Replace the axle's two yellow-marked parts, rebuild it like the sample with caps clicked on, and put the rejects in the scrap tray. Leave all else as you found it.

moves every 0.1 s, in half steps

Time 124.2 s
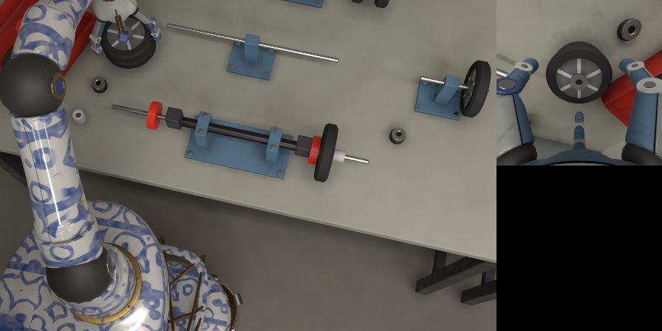C573 R430805423500600500403500523131t500426647i563537647m437536647e417714347

R500530500t500504500i498499500m502499500
R500528500t500506500i496498500m504498500
R500522500
R500512500i497498500m504498500
R500504500t500502500i497498500m504498500
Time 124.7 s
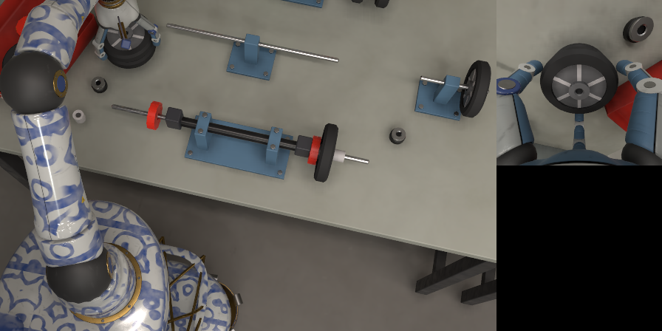C573 R430811423500600500403500523120t500432647i559534647m441534647e417716349

Ri496498500m504498500
R500500500t500502500i496498500m504498500
Rt500503500i501500500m499500500
Rt500501500m499500500
Rt500519501i474485500m526485500
Rt500539496i449470488m551470488
Rt500554488i433462472m566462472
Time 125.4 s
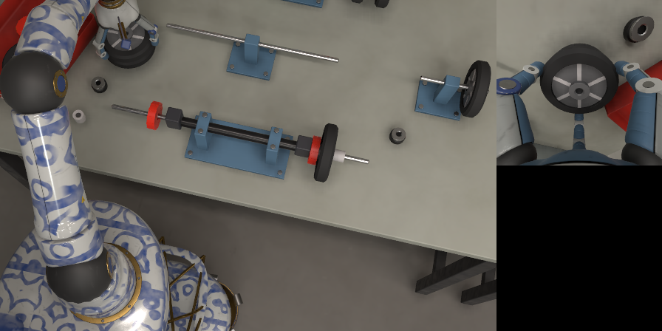C573 R430811423500600500403500523112t500436647i556531647m444531647e417716349

Rt500554487
R500498500
R500482498
R500464496500500498500
R496462488498500490500
